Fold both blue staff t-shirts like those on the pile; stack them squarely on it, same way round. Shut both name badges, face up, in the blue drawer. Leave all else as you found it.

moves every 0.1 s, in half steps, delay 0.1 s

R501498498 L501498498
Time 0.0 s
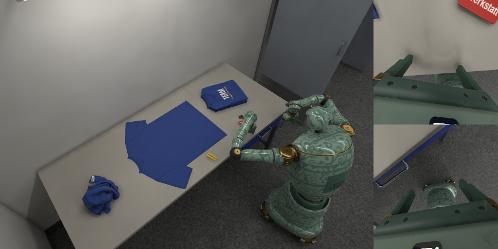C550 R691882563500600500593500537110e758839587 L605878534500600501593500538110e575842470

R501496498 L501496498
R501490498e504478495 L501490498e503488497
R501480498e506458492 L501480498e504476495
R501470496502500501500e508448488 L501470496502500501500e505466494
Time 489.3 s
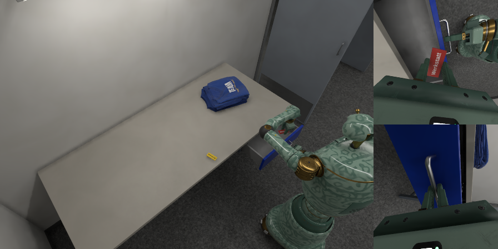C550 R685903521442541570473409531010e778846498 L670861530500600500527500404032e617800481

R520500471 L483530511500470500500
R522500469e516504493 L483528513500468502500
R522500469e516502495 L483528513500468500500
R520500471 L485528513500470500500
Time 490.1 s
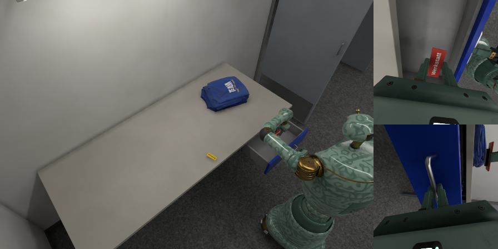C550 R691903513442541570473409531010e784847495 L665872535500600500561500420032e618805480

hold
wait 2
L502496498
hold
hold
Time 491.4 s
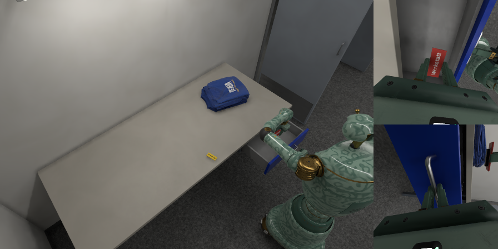C550 R691903513442541570473409531010e784847495 L665872535500600500560500420032e618805480

E592507
E573505
hold
hold
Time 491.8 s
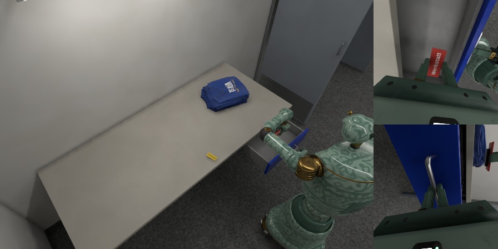C550 R691903513442541570473409531010e784847495 L665872535500600500560500420032e618805480

hold
hold
hold
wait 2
L504524505500498500500
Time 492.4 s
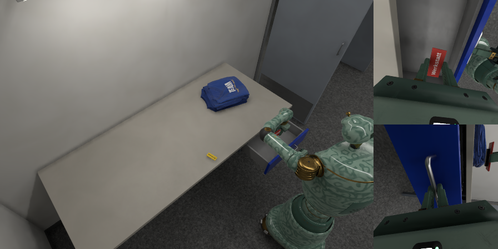C550 R691903513442541570473409531010e784847495 L665872535500600500560500420032e618805480

L507550511500496500500
L509562512500494500500
L507562508
L505566503502498501500
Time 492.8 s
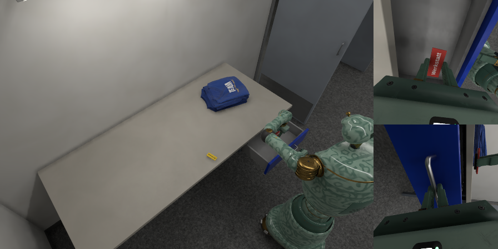C550 R691903513442541570473409531010e784847495 L666882537500600499563499422032e624812481

L504568500
L503570499
L503572499
L500574500
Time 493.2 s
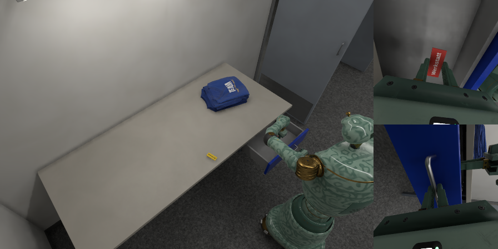C550 R691903513442541570473409531010e784847495 L667898537500600500563500423032e630821480

L501572498
L501544498
hold
L500498500
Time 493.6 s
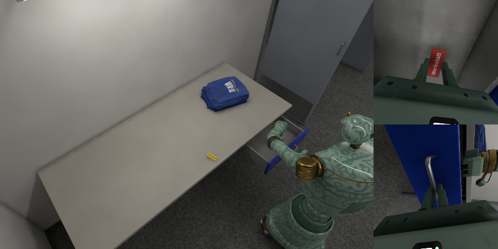C550 R691903513442541570473409531010e784847495 L667910537500600500563500423032e635827479

hold
hold
hold
L500510500
L500522500
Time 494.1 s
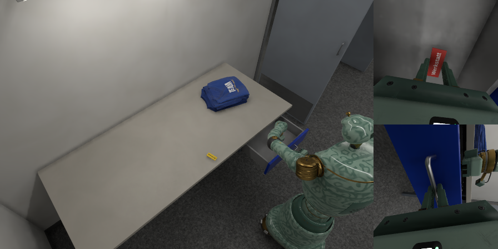C550 R691903513442541570473409531010e784847495 L667911538500600500563500423032e636827479

L501528498
L501526498
L501514498
hold
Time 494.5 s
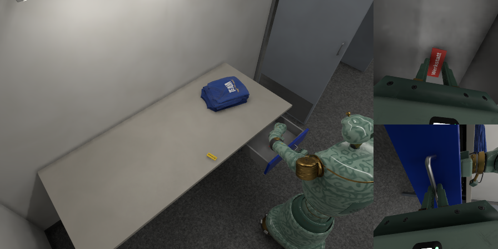C550 R691903513442541570473409531010e784847495 L667916537500600500563500423032e640830478

hold
L500502500
L500504500
hold
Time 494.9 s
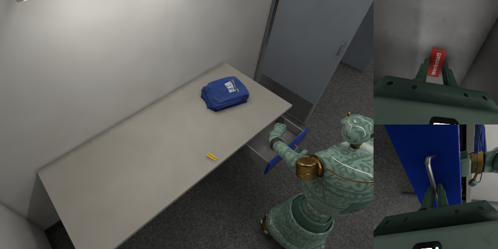C550 R691903513442541570473409531010e784847495 L667917538500600500563500423032e640830478

hold
hold
L498502499
hold
L501502498
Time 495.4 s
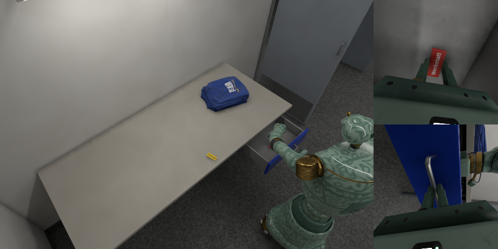C550 R691903513442541570473409531010e784847495 L667917538500600500563500423032e641830478

hold
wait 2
L500500500
L500502500
hold
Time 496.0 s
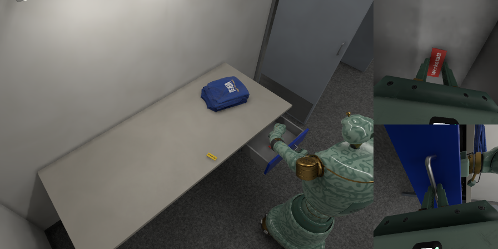C550 R691903513442541570473409531010e784847495 L667918538500600500563500423032e641830478

L499504497
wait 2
L499502497
L499502497500500500515
L499500497
L499496497
L500478500
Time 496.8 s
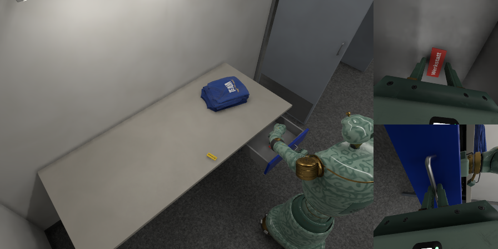C550 R691903513442541570473409531010e784847495 L667918537500600500563500423047e640830478

L500462500
L500456500e470474508
L500458500
L499474497
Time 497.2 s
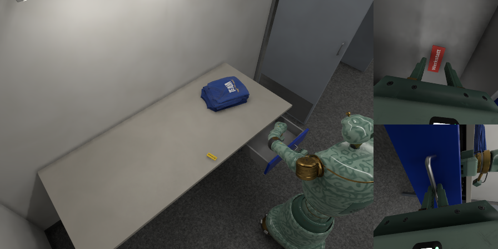C550 R691903513442541570473409531010e784847495 L667910538500600500563500423047e634826479

L499490497
hold
hold
hold
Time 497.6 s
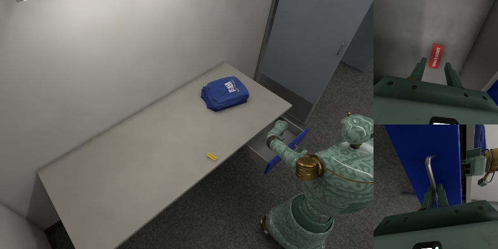C550 R691903513442541570473409531010e784847495 L667908537500600500563500423047e633825479

hold
L500460500
L500420500
L497406498
L496412495
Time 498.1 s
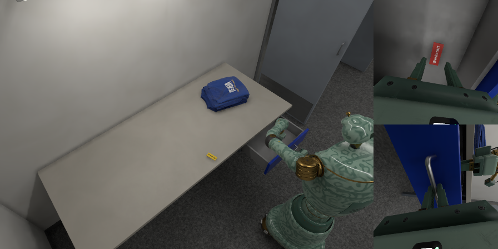C550 R691903513442541570473409531010e784847495 L667897538500600501563500423047e627819480

L496418495
L492422493
L481424489498510499500
L466424483498518499503e455452490
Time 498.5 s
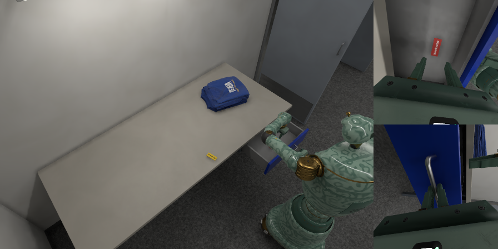C550 R691903513442541570473409531010e784847495 L665880536500600501563500422047e620810480

L449428472499522502500
L434434466499524502500
L426446464498524499500
L420460463498524499500
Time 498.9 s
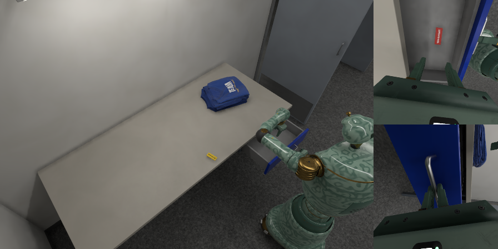C550 R691903513442541570473409531010e784847495 L654866531500600501549501413050e606801473

L420476463498526499500
L421486465498526499500
L415492467499526502503
L410494468499526502500
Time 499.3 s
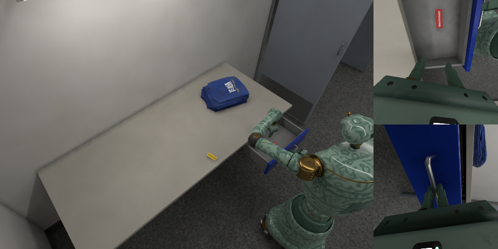C550 R691903513442541570473409531010e784847495 L636861523501600500531500405050e594800462

L403492469500526500500
L401492468500524500500
L398494468500524500500
L397496470500526500500
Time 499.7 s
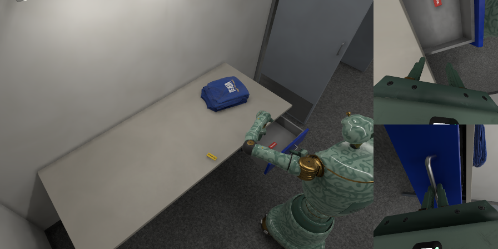C550 R691903513442541570473409531010e784847495 L615859516500600500513500401053e585800448

L397494470500526500500
L398494468499526502500
L398496468499526502500
L401498468500526500503
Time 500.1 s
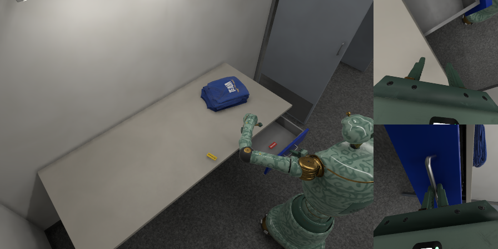C550 R691903513442541570473409531010e784847495 L592859510500600500493500400053e580800438

L406496466500524500500
L409496465502526501500
L416498465502526501500
L422498464499526502500
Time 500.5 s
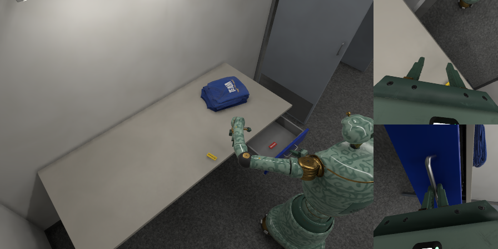C550 R691903513442541570473409531010e784847495 L572858503501600500474500403056e578799430

L432498462499526502500
L443500462500522500500
L453510458500506500500
L462524454500492500500
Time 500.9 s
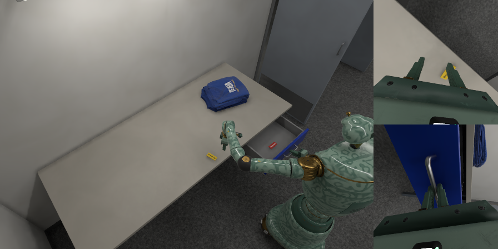C550 R691903513442541570473409531010e784847495 L558859495501600500458500409056e576799424

L474540450502484501500
L483546450501484503500
L491530467499490502500
L497510489500496500500
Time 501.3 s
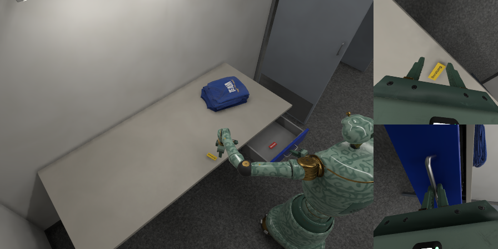C550 R691903513442541570473409531010e784847495 L552867485500600500468500405056e576800417

hold
hold
L475500504500512500500
L448502509500524500497
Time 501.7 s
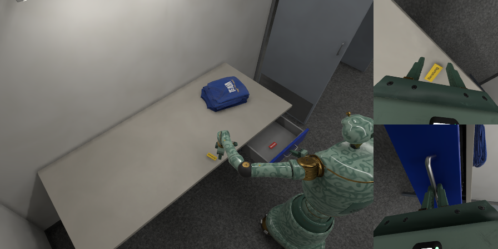C550 R691903513442541570473409531010e784847495 L552868485500600500468500405056e576800418

L445506512500528500500
L453510509500530500500e507506536
L464512507502530501500
L472514504501528503496
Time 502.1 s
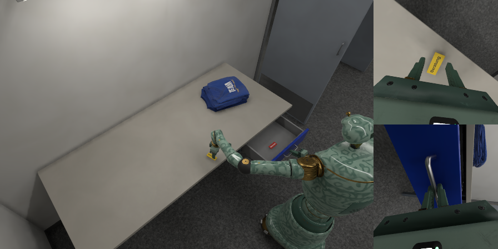C550 R691903513442541570473409531010e784847495 L541870487501600500448500414053e577802426

L482524503499518502500
L490530501500508500500
L496528500
L498522499
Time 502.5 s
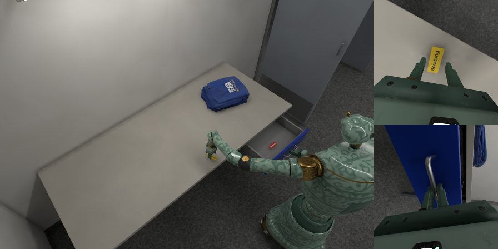C550 R691903513442541570473409531010e784847495 L537875488501600500439500421049e579805431

L500518500
L500512500502500501497
hold
L501500498
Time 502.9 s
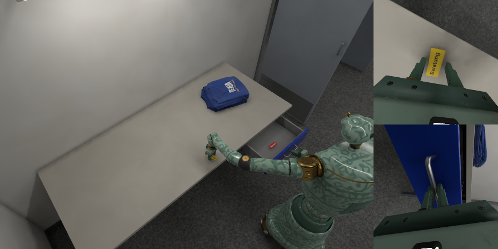C550 R691903513442541570473409531010e784847495 L537879488500600500439500421046e579807431

hold
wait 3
L501500498500500500496
hold
L498500499500500500496
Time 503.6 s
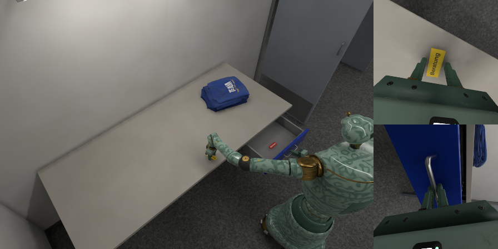C550 R691903513442541570473409531010e784847495 L537879488500600500439500421042e579807431

hold
L500498500500500500496
hold
L501498498500502500496
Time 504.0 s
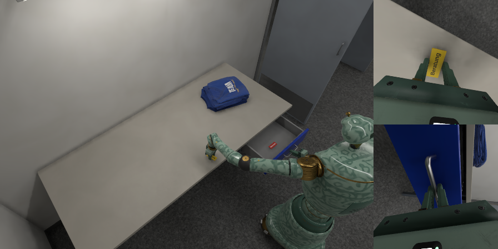C550 R691903513442541570473409531010e784847495 L537879488500600500439500421035e579807431

hold
L501500498500500500496
hold
L500498500500500500496
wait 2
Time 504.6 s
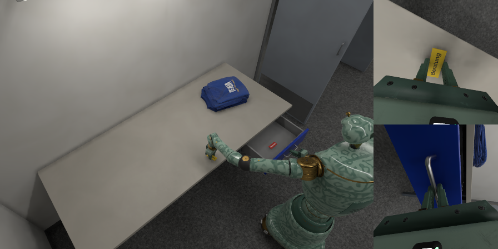C550 R691903513442541570473409531010e784847495 L537879488500600500438500421032e579807431

L501500498
hold
L501488498500498500500
L503468499500496500500
L507456500500496500500
L511456497500496500500
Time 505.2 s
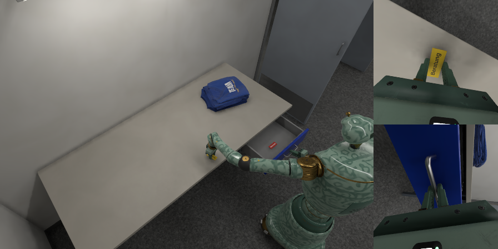C550 R691903513442541570473409531010e784847495 L537875488500600500440500420032e578804429

L519462499500490500500
L529468503500480500500
L543472506500474500500
L560474512498472499500
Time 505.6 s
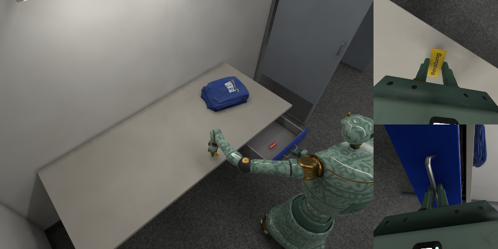C550 R691903513442541570473409531010e784847495 L542867488499600500449500414032e577801424

L574474516498472499500
L585476522501472498500
L593480524501472498500
L597484524499474497500
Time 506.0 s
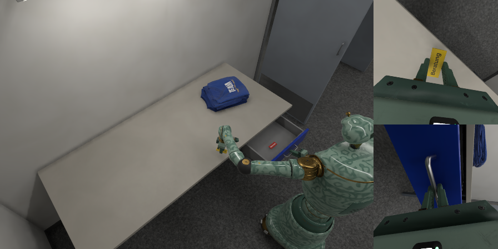C550 R691903513442541570473409531010e784847495 L559862492499600500468500405032e576799422

L598488527498474499500e503494515
L593492527500472500500e503492523
L592494526501472498500
L591498527499472497500
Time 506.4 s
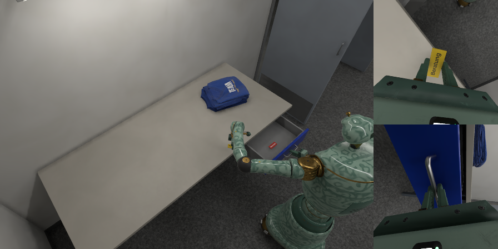C550 R691903513442541570473409531010e784847495 L579859498499600500488500401032e577798426

L590500529498472499500
L593502531500472500500
L596502533500474500500
L598502534500474500500
